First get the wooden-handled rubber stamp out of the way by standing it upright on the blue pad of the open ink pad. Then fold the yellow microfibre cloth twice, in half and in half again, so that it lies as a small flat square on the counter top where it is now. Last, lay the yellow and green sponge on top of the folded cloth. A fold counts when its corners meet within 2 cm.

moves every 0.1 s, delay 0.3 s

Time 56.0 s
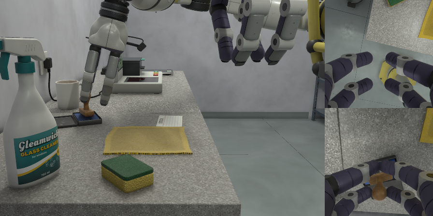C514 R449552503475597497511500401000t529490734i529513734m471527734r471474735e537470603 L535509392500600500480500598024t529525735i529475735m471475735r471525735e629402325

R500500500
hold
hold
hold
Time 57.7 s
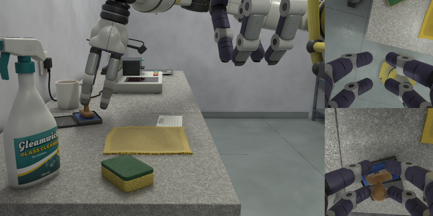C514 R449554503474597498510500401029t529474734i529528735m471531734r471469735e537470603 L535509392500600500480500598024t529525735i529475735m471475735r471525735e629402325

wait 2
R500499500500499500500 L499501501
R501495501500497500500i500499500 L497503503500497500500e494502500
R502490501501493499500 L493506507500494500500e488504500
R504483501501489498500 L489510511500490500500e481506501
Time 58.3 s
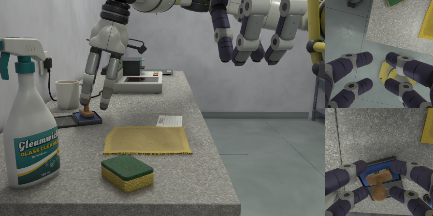C514 R449554503474597498510500401043t529466734i529534735m471534734r471466734e537470603 L535509392500600500480500598024t529525735i529475735m471475735r471525735e629402325

R506478500502486498500 L485514515500487500500e474508503
R507475501502484498500 L482517518500485500500e469513501
R508476499503483497500 L481518519500484500500e467518499
R508482497503483497500 L481518519501484501500e468520498
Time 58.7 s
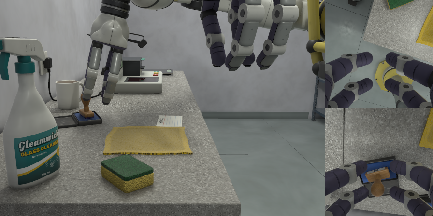C514 R451549503476597496522501402042t529466734i529534735m471534734r471466734e537469604 L531512395500600500469500595024t529525735i529475735m471475735r471525735e624404325

R511487494503483497500 L481518519501484501500e469521497
R513491492502483498500 L481517519501484501500e469523497
R515496490502483498500 L481518519501484501500e470522500
R516503487503483498500 L480518519501484501500e473518503
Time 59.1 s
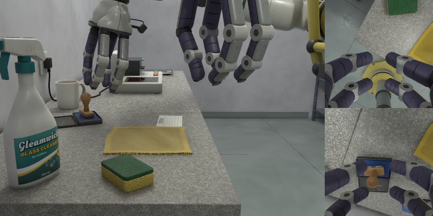C514 R454540503481598494546504411042t529466734i529533735m471534734r471466734e538465604 L523520403501600499448501585024t529525735i529475735m471475735r471525735e610409327

R518506484503483497500 L481518519501484501500e473516505
R519508483503483497500 L481517519501484501500e475516506
R520509482502483497500 L480518520501484502500e475518506
R520510482502483497500 L481518520501484502500e477512511
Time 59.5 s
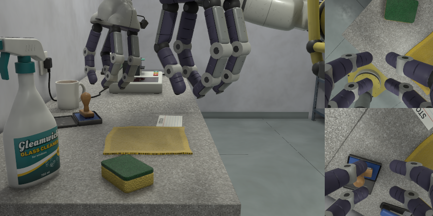C514 R460538499484599493565505424042t529466734i529533735m471534734r471466734e538465603 L516526410501600499431502572024t529525735i529475735m471475735r471525735e596417329

R519509483502483498500 L481517519501484501500
R520509483502483498500 L481517519501484501500e480505516
R520509483503483497500 L480517519501484501500e477514512
R518509483503483497500 L481518518501484502500e479513512
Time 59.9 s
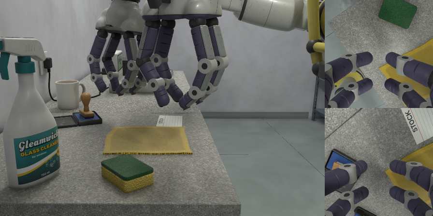C514 R469542491490599494584505445042t529466734i529533735m471534734r471466734e537467598 L508534419501600499414501551024t529525735i529475735m471475735r471525735e585423334

R520509482502483497500 L481518519501484502500e481507517
R521510483502483497500 L482517520501484502500e480511516
R520509483502483498500 L481517520500484501500e477524509
R517509483502484498500 L482517516500485501500e476534502
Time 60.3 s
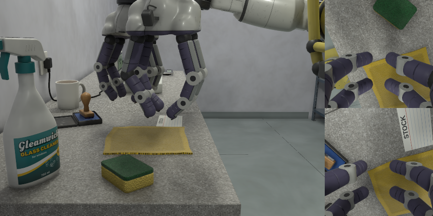C514 R477546483495600496595504469042t529466734i529533735m471534734r471466734e536469592 L500542427501600500404501529024t529525735i529475735m471475735r471525735e575426341

R516508485502486498500 L484516515501487501500e479537498
R513505489502489498500 L488510512501491502500e485530497
R509503493501493499500 L493507507501494501500e491522497
R503501497500497499500 L497503503501497501500e497510497
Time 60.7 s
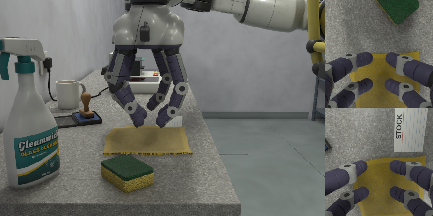C514 R485550477499600499600501492042t529466734i529533735m471534734r471466734e536471586 L492549435501600499400501506024t529525735i529475735m471475735r471525735e565435347

Le500504497
hold
L500500500
R500501500t500505500i500495500m500495500r500505500 L500501500
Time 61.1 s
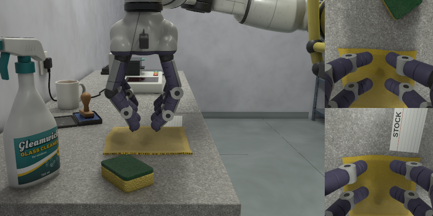C514 R489551474500600500600500502042t529466734i529533735m471534734r471466734e536472582 L489551438500600500400500498024t529525735i529475735m471475735r471525735e560444347

R500505500 L500504501
R500509499500499501500t500505500i500495500r500505500 L501509502e497507500
R499514499t500505500i500495500m500495500r500505500 L501514504500499500500e495511500
R499517499500499500500t500505500i500496500m500495500r500505500 L501517504e494513500
